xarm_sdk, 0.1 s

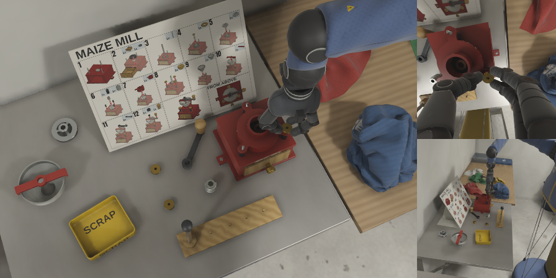R 589 -330 142, 0 0 -100, -34 -94 0, 13, tips 0 -18 176, 15 16 177, -15 18 178. Base. Camera 249 66 1213, 35 -19 -92, -50 -86 -1
arm.set_servo_cartesian([589.0, -330.0, 141.6, -180.0, 0.2, -19.6])
arm.set_gripper_position(73)
arm.move_thumb(0.0, -18.5, 175.9)
arm.move_index(15.2, 16.2, 177.0)
arm.move_middle(-15.2, 18.1, 177.7)
base.move(0.0, 0.0, 0.0)

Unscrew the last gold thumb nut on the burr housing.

arm.set_servo_cartesian([588.3, -330.1, 142.1, -179.4, 0.1, 5.4])
arm.set_gripper_position(0)
arm.move_thumb(0.0, -6.7, 171.1)
arm.move_index(15.2, 8.2, 174.1)
arm.move_middle(-15.2, 9.0, 174.5)
